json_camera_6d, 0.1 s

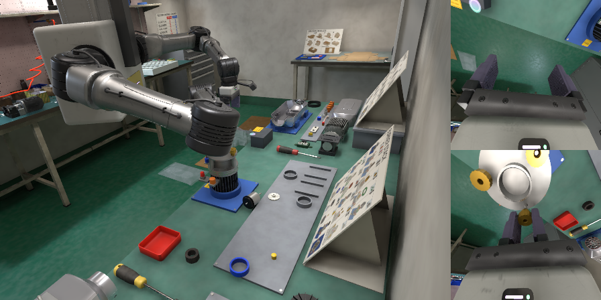R -60 -18 991, 9 89 45, 34 40 -85, 23. L 24 -180 1247, 8 89 45, -40 44 -80, 94. Base. Camera 637, -8 -89 -45
{"right": {"position": [-0.060, -0.018, 0.991], "rotation": [0.936, -0.233, 0.262, 0.338, 0.401, -0.851], "gripper": 0.023}, "left": {"position": [0.024, -0.180, 1.247], "rotation": [0.914, 0.116, -0.390, -0.399, 0.445, -0.802], "gripper": 0.094}, "base": [0.000, 0.000, 0.000]}

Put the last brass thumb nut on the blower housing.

{"right": {"position": [-0.059, -0.013, 0.993], "rotation": [0.937, -0.232, 0.262, 0.338, 0.402, -0.851], "gripper": 0.000}, "left": {"position": [0.024, -0.179, 1.247], "rotation": [0.914, 0.116, -0.390, -0.399, 0.445, -0.802], "gripper": 0.094}, "base": [0.000, 0.000, 0.000]}
